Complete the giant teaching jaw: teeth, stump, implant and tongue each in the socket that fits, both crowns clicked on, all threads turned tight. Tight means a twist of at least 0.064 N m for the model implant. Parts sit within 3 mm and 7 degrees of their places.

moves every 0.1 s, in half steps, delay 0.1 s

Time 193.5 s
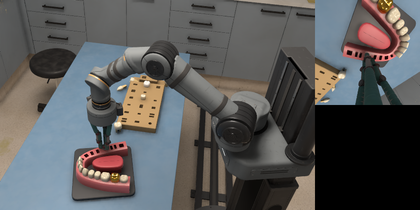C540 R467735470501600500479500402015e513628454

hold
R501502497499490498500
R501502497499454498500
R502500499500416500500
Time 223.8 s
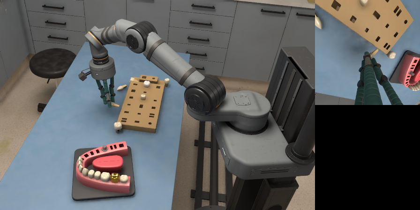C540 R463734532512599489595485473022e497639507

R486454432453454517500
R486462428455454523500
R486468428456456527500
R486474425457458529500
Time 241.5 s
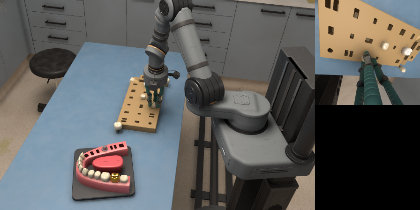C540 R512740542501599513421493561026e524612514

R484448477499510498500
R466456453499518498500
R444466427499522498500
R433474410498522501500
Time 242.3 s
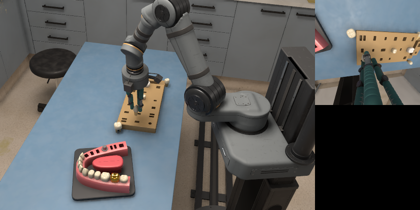C540 R492726515505599512439494579026e519605489

R427494405500520500500
R427496405500520500500
R427496405498520501500
R427498405498520501500
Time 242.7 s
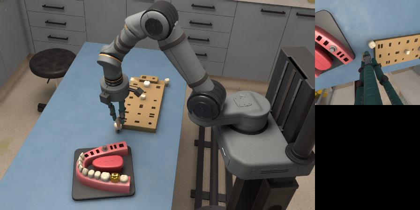C540 R476724495508599512452494587026e511607475

R427502405498520501500
R427504405499520503500
R434506414499520503500
R443508425498520501500
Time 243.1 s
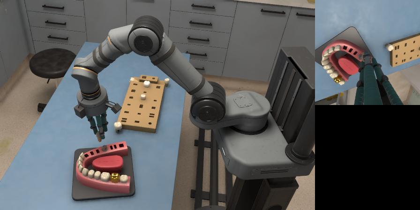C540 R461725474510599510466494594026e502614463

R456514445498518501500
R470516462499514503500
R483512482499508503500
R494502494
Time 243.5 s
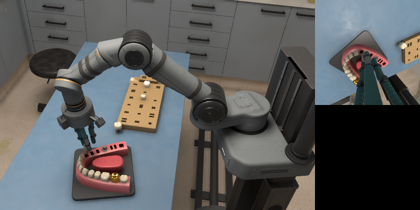C540 R453728463511599509478493597026e495621456

hold
R501500502
hold
R500508500499500498500
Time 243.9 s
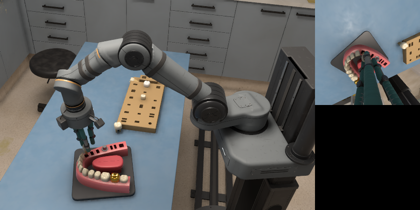C540 R453728463510599509478494597026e495622456

R498514501499500496500
R498516501
R498518501
R500522500
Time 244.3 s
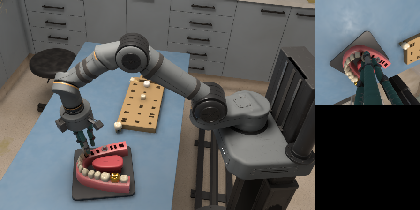C540 R452731463513599509478494597026e493624456

R500528500
R500524500
R500514500
R500506500
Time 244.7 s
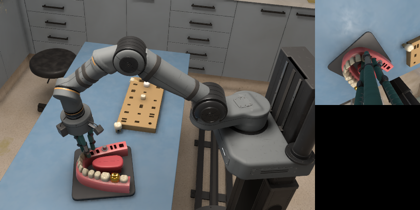C540 R452736463512599509478494597026e491627456

hold
hold
R500500500500500500510
R500500500500500500507
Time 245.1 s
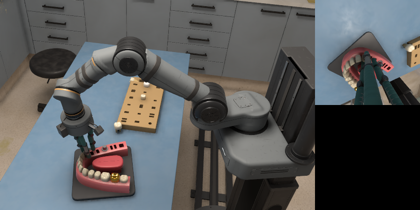C540 R452736463512599509478494597026e491627456

hold
hold
R500498500
R500490500
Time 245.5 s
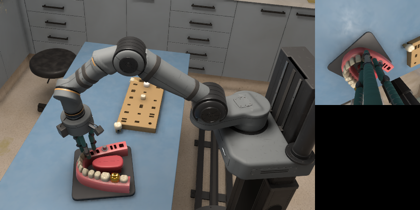C540 R452736463512599508478494597033e491627456

R497478499
R496468498
R497460499500498500508
R509458521500490500500
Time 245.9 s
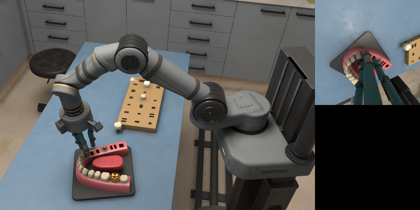C540 R452731463512599509478494597033e492625456

R524458547500484500500
R539466577500480500500
R548476593498478501500e542460544
R553486602500478500500
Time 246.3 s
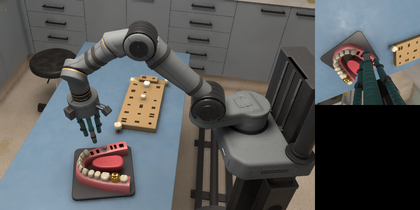C540 R458723475510599510466494594041e498617461

R556490602502480499500
R554494603502482499500
R554498606500482500500
R555500605500482500500
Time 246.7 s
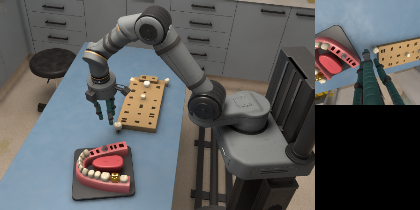C540 R469721497508599511453494588041e507610473

R556502602502482499500
R553506602502482499500
R553508602502482499500
R553512604502482499500
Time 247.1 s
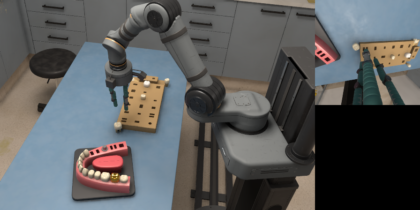C540 R481722519506599511441494580041e513607486

R554514603500480500500
R553518602500480500500
R550522601502480499500
R544528588503482501500
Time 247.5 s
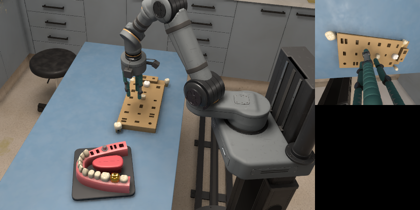C540 R492725541504599512430494571041e518608502

R537532574503484501500
R525534553502486499500
R515532533502488499500
R506522516
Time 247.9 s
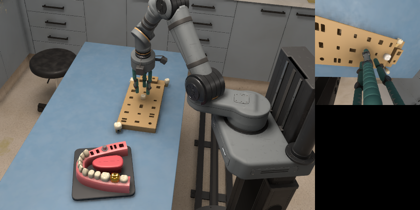C540 R499732555503599512422494562041e521612516

R502508503501498502500
hold
hold
R499518503502502499500
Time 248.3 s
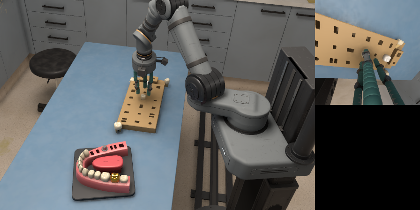C540 R500734556502599513420493560041e521614518

R499534506
R499530506
R499516503500502500485
hold
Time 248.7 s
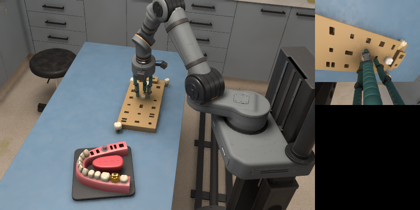C540 R499739557502599513421494561041e519617520

hold
hold
R500496500
R500474500
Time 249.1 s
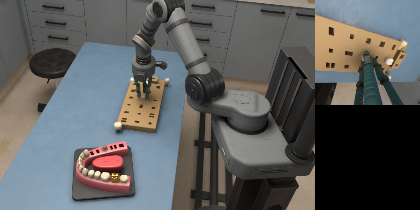C540 R499740557502599513421494561029e519617520

R499452496500502500496
R489446473498512501500
R476456446498522501500
R462468417500528500500
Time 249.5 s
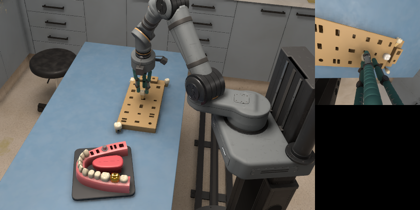C540 R498730553502599513425493566029e521612516

R452476400499530498500
R449482390497530499500
R449484390497528499500
R450490389497528499500
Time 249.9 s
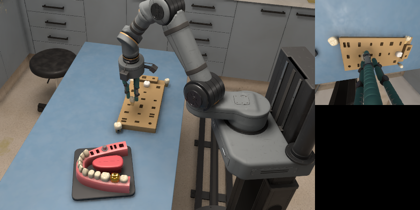C540 R488725532505599512441494581029e517609500

R449492387498528501500
R447494388500526500500
R449494390500526500500
R449498390498526501500
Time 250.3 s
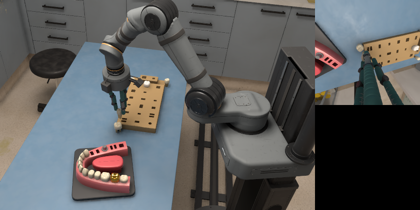C540 R477723508508599511459494591029e511609484

R449498390498526501500
R449500390498528501500
R450504392500528500500
R454508401500526500500
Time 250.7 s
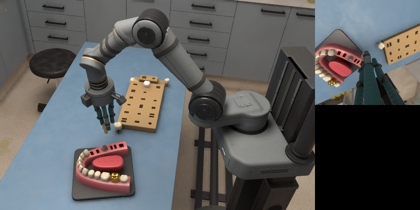C540 R466723484511599509478494597029e505612470

R458508415498524501500
R470512436498524501500
R480516456498522501500
R489512476498512501500
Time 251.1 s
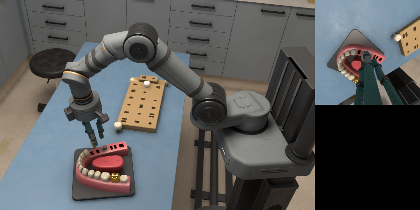C540 R459726468513599507497493600029e498618460

hold
hold
hold
hold
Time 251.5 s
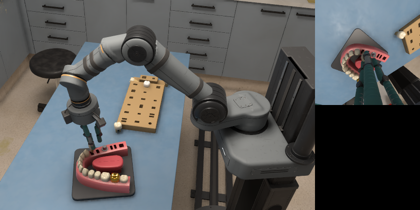C540 R458727466513599506500494600029e497619458

R498506501501502497500
R497512499502502496500
R497516499
R499516498
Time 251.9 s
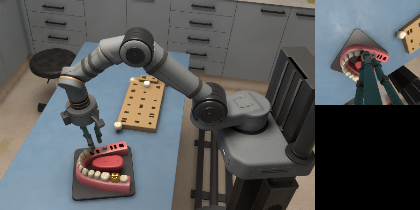C540 R457728466514599507501493600029e496621458

R500522500
R500528500
R500524500
R500514500
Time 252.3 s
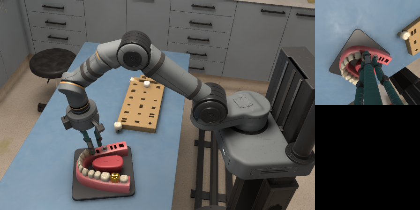C540 R457733466514599507501493600029e494623458

R500506500
hold
hold
R500500500500500500510
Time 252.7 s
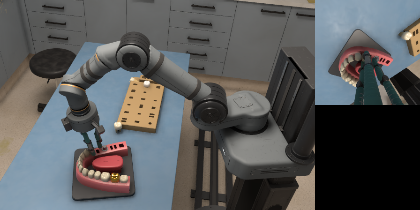C540 R457735466514599507501493600029e493624458

R500500500500500500507
hold
hold
R500498500
R497484499
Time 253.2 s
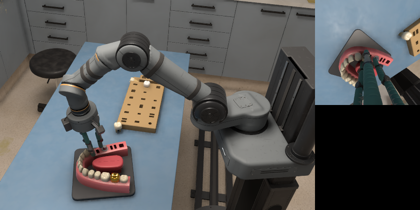C540 R457735466514599507501493600036e493624458

R499468503500504500505
R512458526501518502500
R528460553499532503500e533470528
R546468584499540503500e539466548
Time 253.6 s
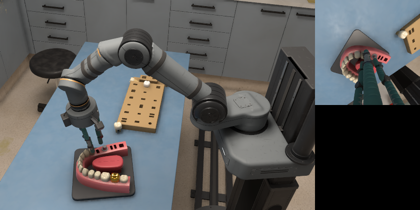C540 R458729467514599507506492600040e496621459

R558476601501540502500
R560484609501538502500
R561490610501536502500
R563494609501534502500
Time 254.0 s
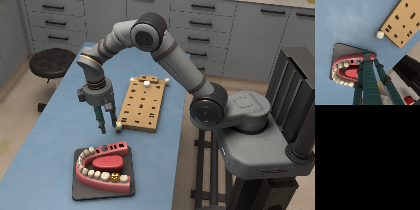C540 R469723488512599503535493594041e505614471

R563494609500534500500
R564496611500534500500
R564500611500534500500
R563502609500532500500
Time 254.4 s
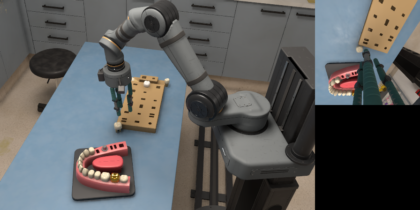C540 R482722511511599499558494582041e512611486

R562502608500532500500
R561504610500532500500
R561506610500532500500
R564508611502532499500
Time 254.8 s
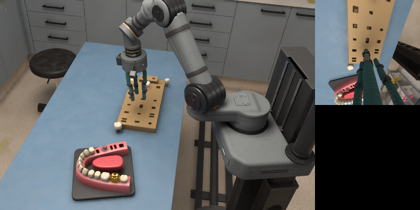C540 R495722535510599496576495565041e519611503

R563508609502532499500
R562512608500534500500
R562514608500534500500
R562518608499534498500
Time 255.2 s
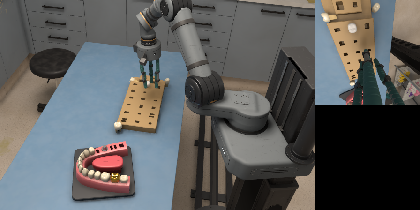C540 R509724558509599493589495545041e526616522

R563522605499536498500
R557526597500536500500
R549530580502532499500
R535534556502530499500
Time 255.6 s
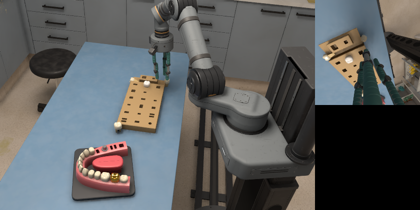C540 R522729581508599489598494520041e534625541

R522534533502524499500
R510522515502514499500
hold
hold
